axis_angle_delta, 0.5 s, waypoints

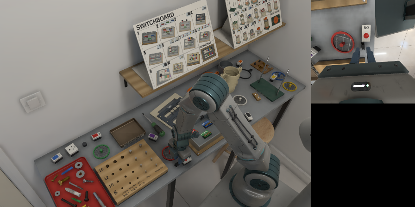R 395 46 58, 0 0 -100, -98 17 0, 20. Base. Camera 13 599 1182, 47 -49 -74, -72 -70 0

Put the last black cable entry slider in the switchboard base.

position: -0.2 0.7 -1.4; rotation: 0.99 -0.06 0.15 0.3
base: 0.0 0.0 0.0
